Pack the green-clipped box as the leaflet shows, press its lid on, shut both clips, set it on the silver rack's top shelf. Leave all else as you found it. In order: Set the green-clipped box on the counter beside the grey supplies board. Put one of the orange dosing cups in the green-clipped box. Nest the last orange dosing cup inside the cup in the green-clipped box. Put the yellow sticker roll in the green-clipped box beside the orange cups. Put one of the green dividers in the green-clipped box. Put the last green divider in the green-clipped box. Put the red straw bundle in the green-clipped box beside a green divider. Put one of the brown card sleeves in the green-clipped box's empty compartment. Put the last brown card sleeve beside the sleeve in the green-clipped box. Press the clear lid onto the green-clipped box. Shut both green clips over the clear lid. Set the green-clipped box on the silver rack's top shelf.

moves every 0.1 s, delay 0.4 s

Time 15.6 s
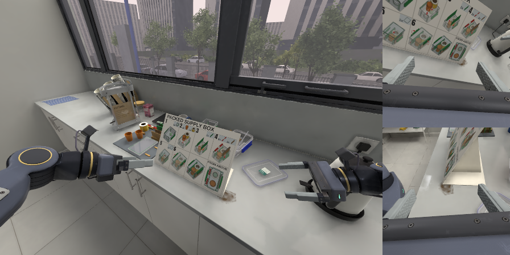C530 R579594324417544534538500592110e585542243 L460579330569547555572457446110e423552220 E508531

hold
R500498500 L500498499
R500493500e500493500 L500493499e500493500
R500486499e500486500 L499486500e500486500
R500480499e500480500 L499480500e500480500
R499475499e499478499 L500475499e500478500
R499471500e499477499 L500472499e501477500
R500474500e499478499 L500475499e500478500
R500478499e500479500 L500478500e500478500
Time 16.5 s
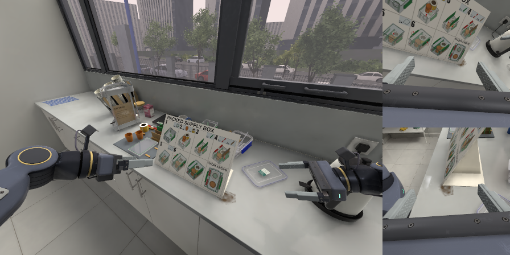C530 R579594324417544534538500592110e585542243 L460578330569547555572457446110e423552220 E508531

R500479499e500479500 L500479500e500479500
R500480499e500479500 L500479500e500479500
R499479500e500479500 L500479499e500479500
R499479500e500479500 L500479499e500479500
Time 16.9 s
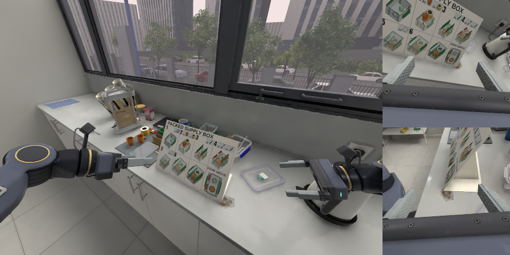C530 R579592324417544534538500592110e585541243 L460577330569547555572457446110e423550220 E508531

R500478500e500478500 L499479499e500478500
R500479499e500478500 L499479499e500479500
R500478499e500478500 L500477500e500478500
R499478499e500478500 L500478500e500478500
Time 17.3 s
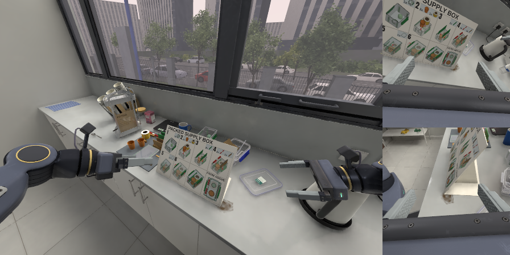C530 R579592324417544534538500592110e585542243 L460577330569547555572457446110e423552220 E508531

R500480499e501479500 L500480500e500479500
R500483500e501479501 L499483499e499479500
R500489500e501484502 L500489499e499484500
hold
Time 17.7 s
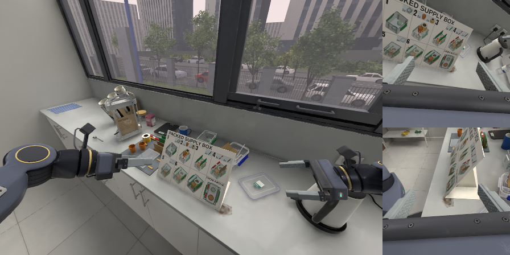C530 R579592324417544534538500592110e585541243 L460577330569547555572457446110e423550220 E508531

hold
hold
hold
hold
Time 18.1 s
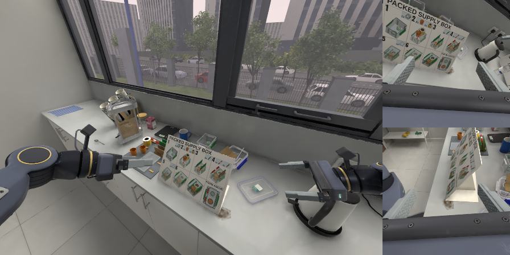C530 R579594324417544534538500592110e585542243 L460578330569547555572457446110e423552220 E508531

B500501500
B503506502
B507514504
B512523507
B516531509
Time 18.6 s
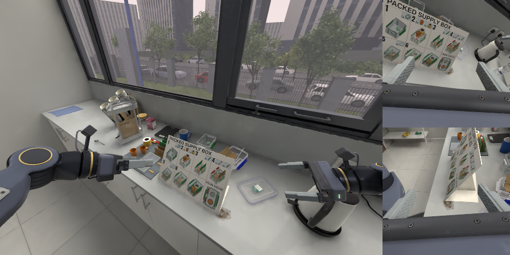C530 R579594324417544534538500592110e585542243 L460579330569547555572457446110e423552220 E508531

B521540511
B524547513
B527553515
B529559517
